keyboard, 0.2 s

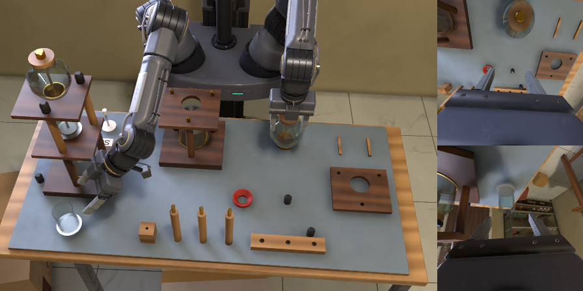R -345 1114 679, -66 72 -21, 30 0 -95, 82. L 179 1042 845, 0 100 0, 100 0 -7, 67. Base. Camera 1280, 0 80 60, 100 0 0

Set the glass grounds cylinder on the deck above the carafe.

R> a10 f12 w1 e1 j1
